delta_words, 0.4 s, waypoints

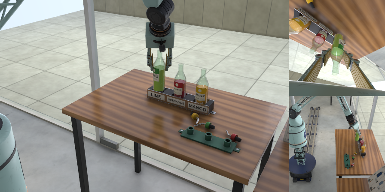R 67 540 1370, 2 86 51, -100 0 5, 57. Base. Camera 747, 0 46 89, 100 1 0

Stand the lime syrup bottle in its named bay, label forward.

R right 5 down 13 away 65 tipaway 1 ccw 26 close 9 B500500500
